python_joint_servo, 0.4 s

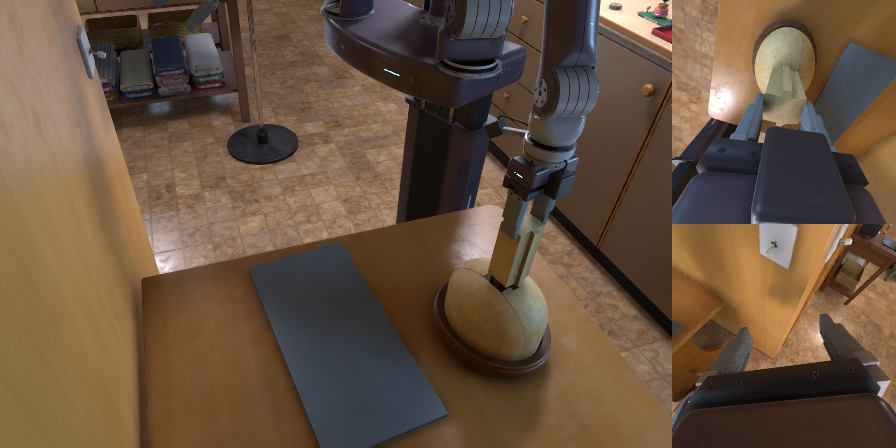R joints 49 6 25 128 114 46 0, 416 -371 408, 83 4 -55, 26 -91 32, 94. L joints 58 29 11 114 0 25 24, 249 492 281, 1 1 -100, 99 -14 1, 53. Torso joints 834. Base. Camera 878 796 816, -47 -59 -65, -78 62 1
right.servo_j([0.848, 0.102, 0.440, 2.238, 1.991, 0.795, 0.008])
right.gripper.move(0.094)
left.servo_j([1.015, 0.507, 0.199, 1.992, 0.002, 0.431, 0.418])
left.gripper.move(0.053)
torso.move(0.834)
base.move(0.000, 0.000, 0.000)

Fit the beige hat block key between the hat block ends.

left.servo_j([1.009, 0.522, 0.213, 1.991, 0.001, 0.403, 0.433])
left.gripper.move(0.036)
base.move(0.000, 0.000, -0.001)
